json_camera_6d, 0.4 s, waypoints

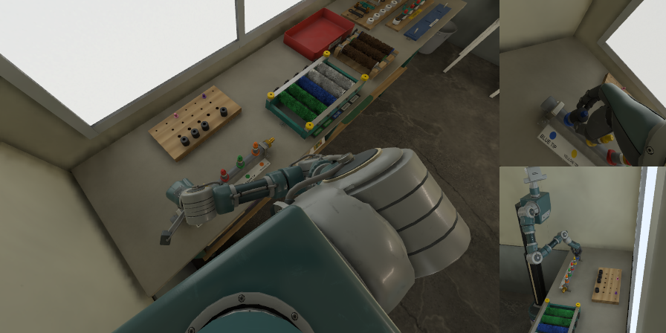R -211 120 650, -1 40 92, -81 -54 23, 24, tips 14 27 124, 24 66 125, 6 66 126, -11 43 56, -22 42 51. Base. Head -34 66. Camera 753, 0 -41 -91
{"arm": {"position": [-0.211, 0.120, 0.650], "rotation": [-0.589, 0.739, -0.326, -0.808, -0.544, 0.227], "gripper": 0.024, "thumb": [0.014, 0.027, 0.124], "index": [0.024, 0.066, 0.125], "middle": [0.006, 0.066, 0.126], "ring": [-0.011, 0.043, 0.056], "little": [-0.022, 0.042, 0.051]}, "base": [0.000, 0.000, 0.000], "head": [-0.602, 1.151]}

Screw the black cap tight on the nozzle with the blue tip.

{"arm": {"position": [-0.211, 0.120, 0.650], "rotation": [-0.916, 0.371, -0.154, -0.402, -0.842, 0.361], "gripper": 0.010, "thumb": [0.017, 0.041, 0.120], "index": [0.023, 0.060, 0.124], "middle": [0.006, 0.060, 0.123], "ring": [-0.011, 0.043, 0.056], "little": [-0.022, 0.042, 0.051]}, "base": [0.000, 0.000, -0.001], "head": [-0.602, 1.151]}
